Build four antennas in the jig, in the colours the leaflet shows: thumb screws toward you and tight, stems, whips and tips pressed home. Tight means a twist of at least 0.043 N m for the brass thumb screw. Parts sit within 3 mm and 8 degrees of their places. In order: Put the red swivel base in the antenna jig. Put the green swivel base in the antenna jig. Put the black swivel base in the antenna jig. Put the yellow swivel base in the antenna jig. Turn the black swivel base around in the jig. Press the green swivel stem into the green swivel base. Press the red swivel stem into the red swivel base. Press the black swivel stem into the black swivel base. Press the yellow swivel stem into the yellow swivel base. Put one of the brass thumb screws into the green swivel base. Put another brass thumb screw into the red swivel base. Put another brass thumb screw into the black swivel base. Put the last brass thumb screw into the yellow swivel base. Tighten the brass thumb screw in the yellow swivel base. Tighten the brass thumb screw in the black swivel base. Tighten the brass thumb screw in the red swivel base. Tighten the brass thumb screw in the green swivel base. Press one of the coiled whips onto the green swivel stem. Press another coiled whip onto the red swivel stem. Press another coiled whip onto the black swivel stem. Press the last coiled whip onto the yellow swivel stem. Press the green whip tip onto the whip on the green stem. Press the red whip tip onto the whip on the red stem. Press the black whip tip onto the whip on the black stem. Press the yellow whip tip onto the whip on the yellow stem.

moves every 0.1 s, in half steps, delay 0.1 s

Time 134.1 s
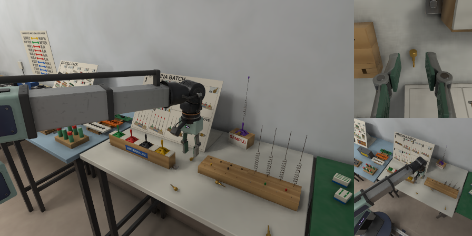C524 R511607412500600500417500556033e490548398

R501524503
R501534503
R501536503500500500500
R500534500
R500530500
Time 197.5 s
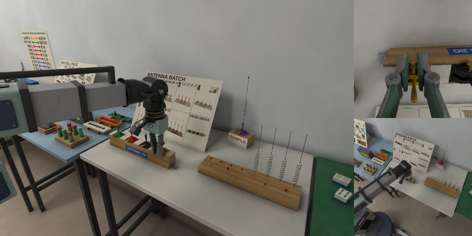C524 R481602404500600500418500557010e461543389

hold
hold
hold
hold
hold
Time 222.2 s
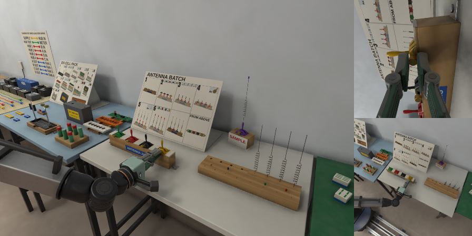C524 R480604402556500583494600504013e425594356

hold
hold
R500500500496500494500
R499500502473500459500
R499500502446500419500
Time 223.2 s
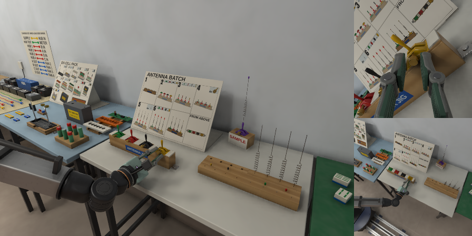C524 R480604402556500583563565458019e425595356

R500500500405500360500
R500500500405500360500
R500500500404500361500
R500500500404500361500
R500500500405500360500
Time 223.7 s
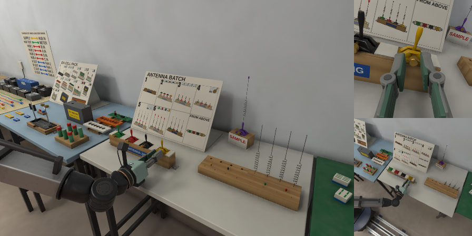C524 R480604402556500583572450451019e425595356

R500500500405500360500
R500500500407498360500
R500500500406500362500
R500500500410500368488
R500500500434500401500
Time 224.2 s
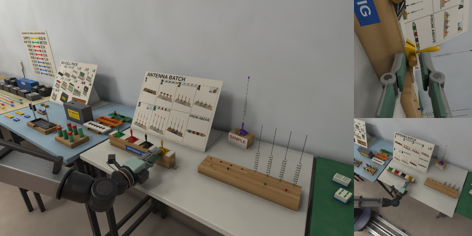C524 R480604402556500583495400503019e425595356

R500500500459500441500
hold
R500500500498500499500
R500500500526500538496
R500500500556500582500
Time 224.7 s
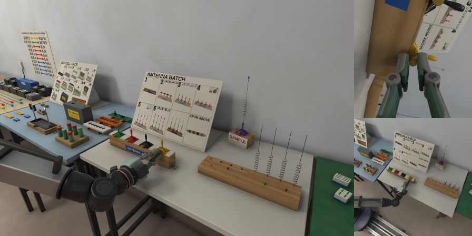C524 R480604402556500583474405518010e425594356

R500500500578500614500
R500500500588500631500
R500500500593500635500
R500502500594500638500
R500502500595500640500
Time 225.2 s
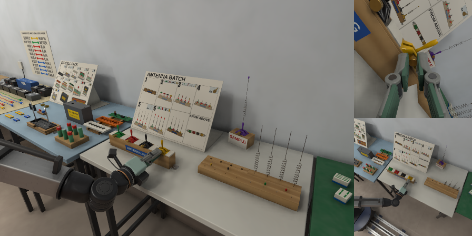C524 R480604402556500583551421465010e425595356

R500500500595500640500
R500500500595500640500
R500500500593500640500
R500500500595500640500
R500500500595500640500
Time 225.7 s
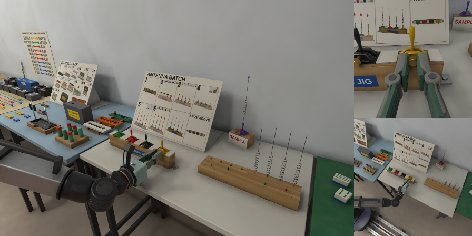C524 R480604402556500583582511444010e425595356

R500500500596500639500
R499500502596500639500
R499500502596500639500
R499500502590500632510
R498500499566498599508
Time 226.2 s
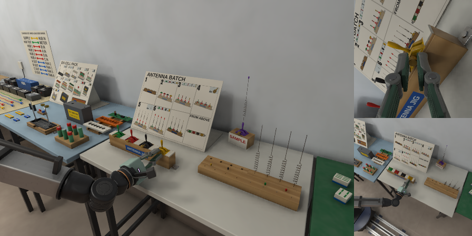C524 R480604402557500582528594481010e425595356

R498500499539498558500
R500500500
R500500500501500503500
R500500500474500462500
R500500500445500421500
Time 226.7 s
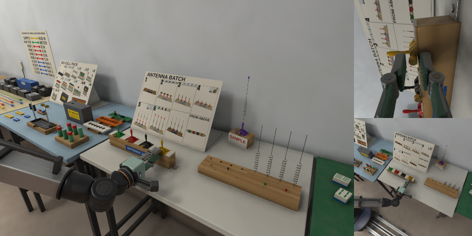C524 R479604402556500583498600501019e425595356

R500500500422500386500
R500500500412500369500
R500500500408500363500
R500500500407500360500
R500500500405500360500
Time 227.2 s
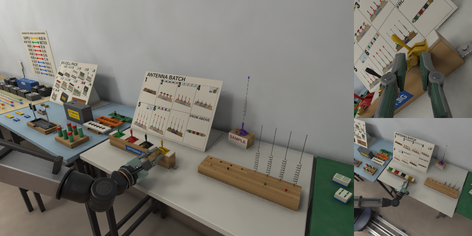C524 R479604402556500583563566458019e425595356

R500500500405500360500
R500500500405500360500
R500500500405500360500
R500500500405500360500
R500500500405500360500
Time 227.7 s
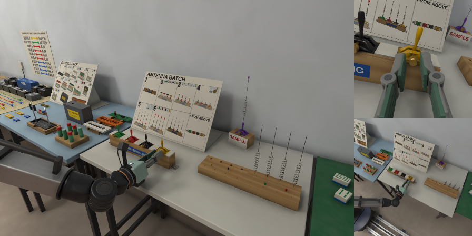C524 R479604402556500583572450451019e425595356

R500500500407500360500
R500500500406500362500
R500500500404500361500
R500500500408500367489
R500500500432500400500
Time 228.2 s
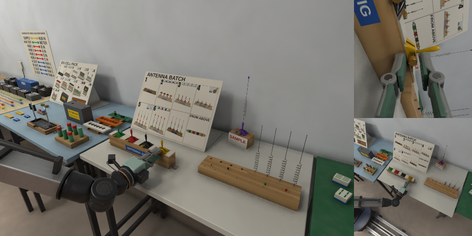C524 R479604402556500583495400504018e425594356

hold
hold
R500500500499500497500
R500500500526500538496
R500500500554500581500
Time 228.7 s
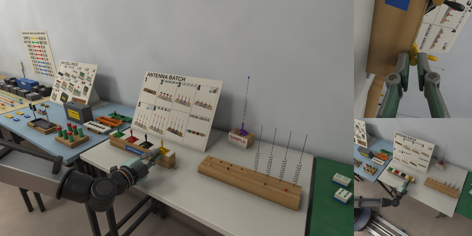C524 R480604402556500583474405518010e425595356

R500500500578500614500
R500500500588500631500
R500500500592500637500
R500502500594500638500
R500502500595500640500
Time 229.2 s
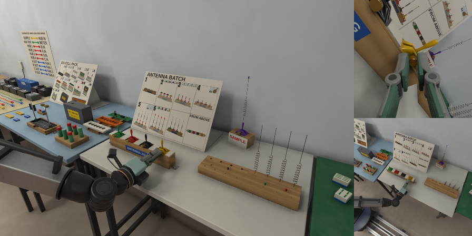C524 R480604402556500583544415470010e425594356

R500502500595500640500
R500500500595500640500
R500500500595500640500
R500500500595500640500
R500500500595500640500
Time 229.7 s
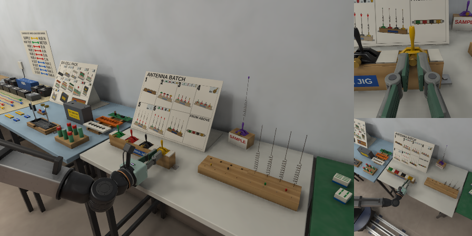C524 R480604402556500583581522445010e425595356

R499500502595500640500
R499500502595500640500
R499500502596500639500
R499500502590500632500
R500500500567498597500
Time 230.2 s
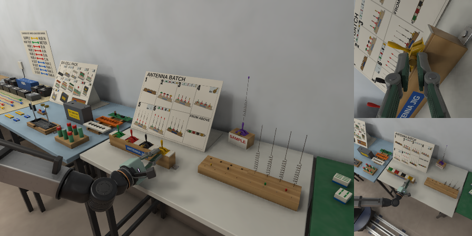C524 R480604402557500582519597487010e424595356

R500500500539498558500
hold
hold
hold
hold
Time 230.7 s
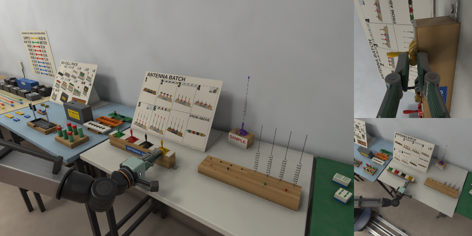C524 R480604402556500583494600504010e425595356

R499500502500500500510
R499500502500500500509
hold
R500500500
R501500498496500494500
R501500498476500463500
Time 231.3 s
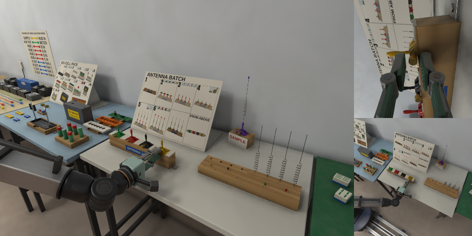C524 R480604402556500583494600504019e425595356

R500500500451500427500
R500500500431500398500
R500500500421500383500
R500500500417500377500
R500500500415500377500
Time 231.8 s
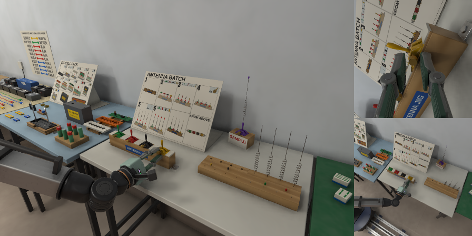C524 R480604402556500583544585470019e425595356

R500500500416500375500
R500500500414500374500
R500500500414500374500
R500500500416500375500
R500500500415500377500
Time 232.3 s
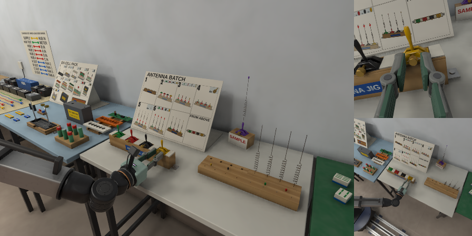C524 R480604402556500583583501444019e425595356

R500500500415500377500
R500500500416500375500
R500500500414500374500
R500500500414500374500
R500500500418500380488
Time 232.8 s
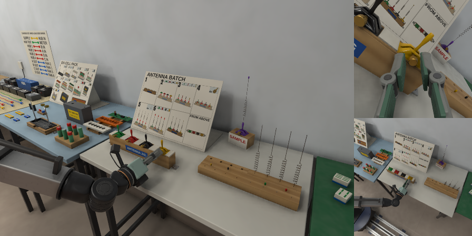C524 R480604402556500583552422465019e425595356

R500500500440500412500
hold
R500500500485500479500
R500500500500500500500
R500500500526500538496
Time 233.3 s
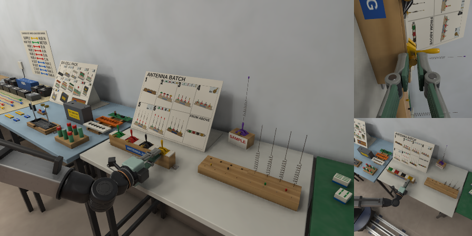C524 R480604402556500583501400499011e425595356

R500500500554500581500
R500500500578500614500
R500500500588500631500
R500500500592500637500
R500500500594500638500
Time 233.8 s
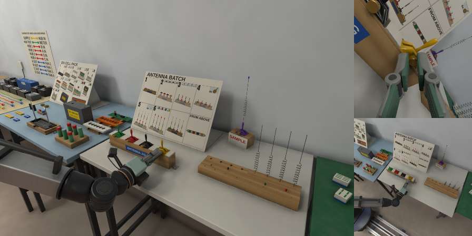C524 R480604402556500583547418468010e425595356

R500500500595500640500
R500500500595500640500
R500500500595500640500
R500500500595500640500
R500500500593500640500
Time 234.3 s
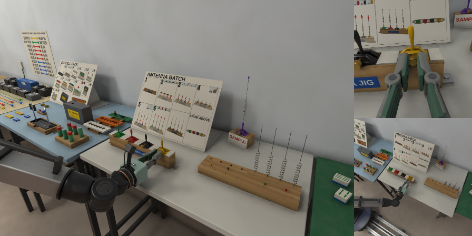C524 R480604402556500583580526446010e425595356

R497500501593500640500
R497500501593500640500
R497500501590500632510
R500500500568500600508
hold
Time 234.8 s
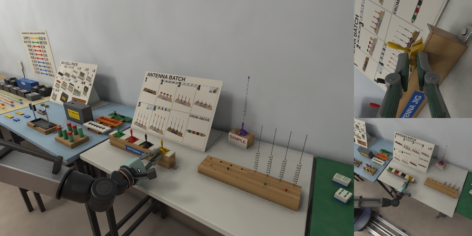C524 R480604402556500583517598488011e425595356

R500500500
R500500500501500503500
R500500500474500462500
R500500500446500419500
R500500500422500386500
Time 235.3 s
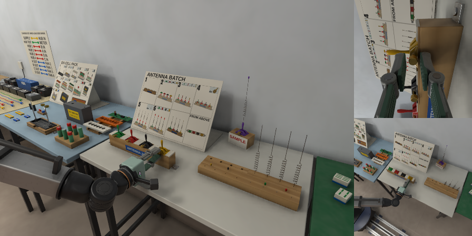C524 R479604402556500583509599494019e425595356

R500500500412500369500
R500500500407500365500
R500500500406500362500
R500500500406500362500
R500500500407500360500
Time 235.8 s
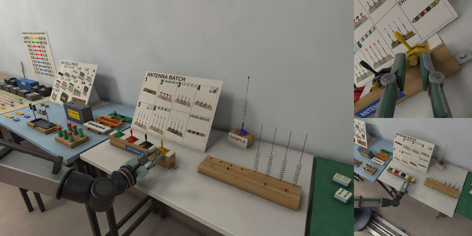C524 R479604402556500583575541449019e425595356

R500500500407500360500
R500500500405500360500
R500500500405500360500
R500500500410500368488
R500500500433500403500
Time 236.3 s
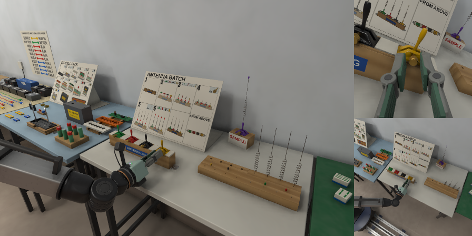C524 R479604402556500583564436457019e425595356

R500500500461500442500
hold
hold
hold
R500500500502500505500
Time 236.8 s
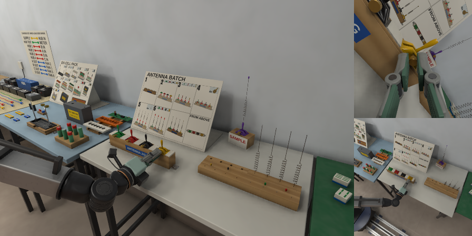C524 R479604402556500583537411475010e425595356

R500500500521500534500
R500500500541500561500
R500500500539500558500
R500500500528500539500
hold
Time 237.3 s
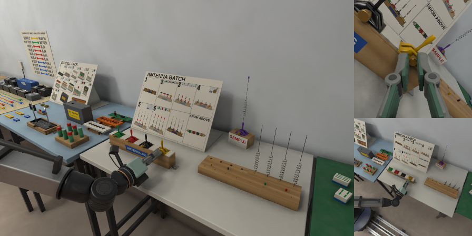C524 R480604402556500583558428461010e425595356

hold
hold
hold
R500500500506500511500
R500500500515500523500
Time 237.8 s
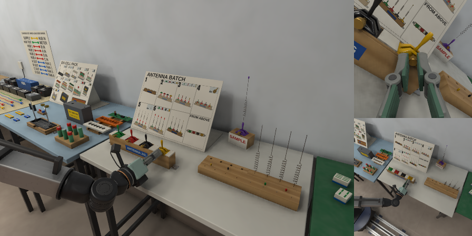C524 R480604402556500583561433458010e425595356

R500500500522500532500
R500500500525500535500
R500500500525500535500
R500500500525500535500
R500500500524500537500
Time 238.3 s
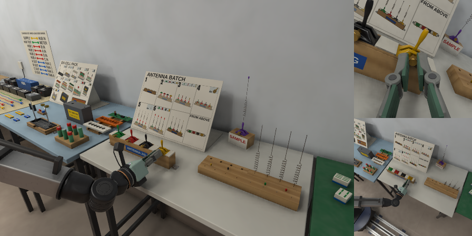C524 R480604402556500583574455450010e425595356

R500500500524500537500
R500500500524500537500
R500500500525500535500
R500500500527500536500
R500500500526500538500
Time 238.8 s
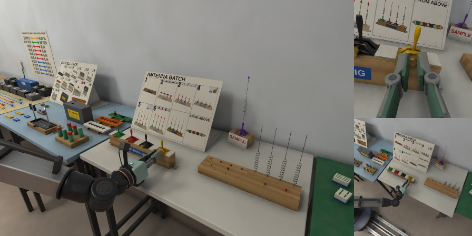C524 R480604402556500583581480445010e425595356

R500500500526500538500
R500500500524500537500
R500500500525500535500
R500500500525500535500
R500500500525500535500
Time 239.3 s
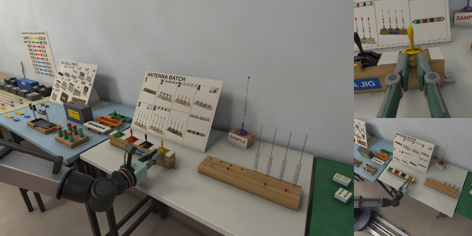C524 R480604402556500583582513444010e425595356

R500500500524500537500
R500500500524500537500
R500500500526500538500
R500500500526500538500
R500500500526500538500
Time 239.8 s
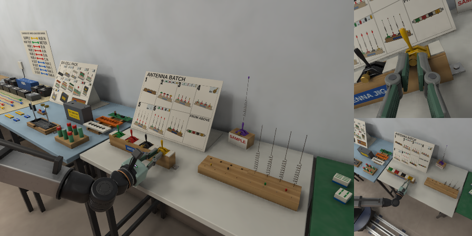C524 R480604402556500583575542449010e425595356

R500500500525500535500
R500500500525500535500
R500500500525500535500
R500500500524500537500
R500500500524500537500
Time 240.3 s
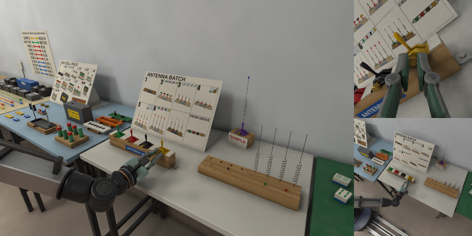C524 R480604402556500583562567458010e425595356

R500500500524500537500
R498500499524500537500
R498502499526500538500
R498502499526500538500
R499502502525500535500
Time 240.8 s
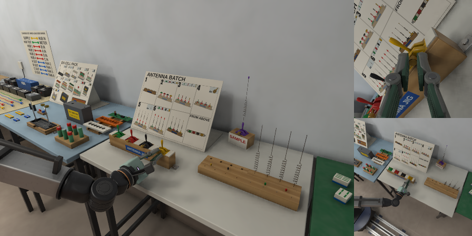C524 R480604402556500583543586471010e425595356

R499500502519500529500
R499500502515500523500
R498500499511500517500
R498500499509500514500
R498500499508500514500
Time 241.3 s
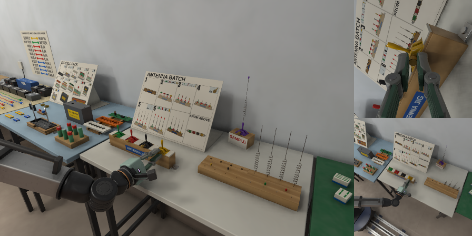C524 R480604402557500582529594481010e424595356

R500500500499500497500
hold
hold
hold
hold
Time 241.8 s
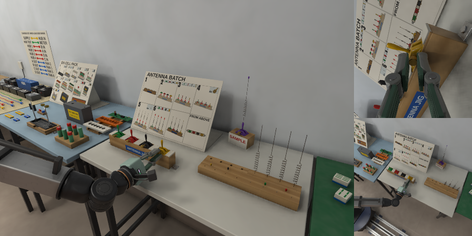C524 R480604402557499582530593480010e424595356

R500500500505498509500
R500500500511498517500
R498500499514498525500
R497500501516500526500
R497502501512500520500
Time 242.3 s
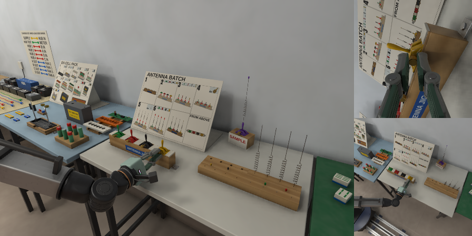C524 R480604402556500583522596485010e425595356

hold
hold
hold
hold
R500502500499498502513
hold
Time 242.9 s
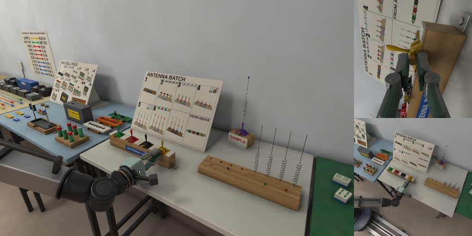C524 R480604402556500583516598490010e425594356

hold
R500502500500500500500
R500500500
hold
hold
hold
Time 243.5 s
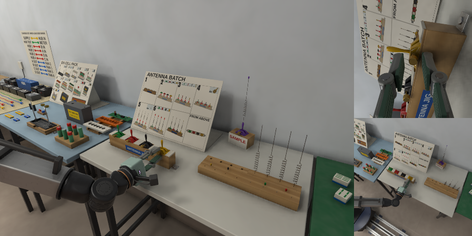C524 R480604402556500583516598490024e425595356

R490500487497500497500
R479500477492500488500
R461500474477500465500
R447498481459500441500
R440498494446500419500
R438498506436500406500
